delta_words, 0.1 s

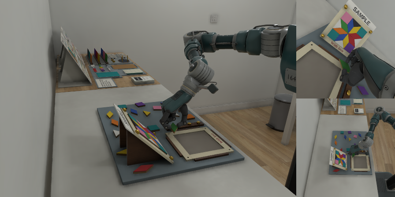R 100 420 777, 0 100 -2, -92 -1 -38, 12, tips 18 28 107, 18 65 108, 6 45 65, -10 42 58, -22 41 52. Base. Camera 1287, 1 37 93, 100 -2 0

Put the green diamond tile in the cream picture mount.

R right 38 down 1 near 35 cw 2 close 12t500502498i501495498m500500500r500500500l500500500 B500500500
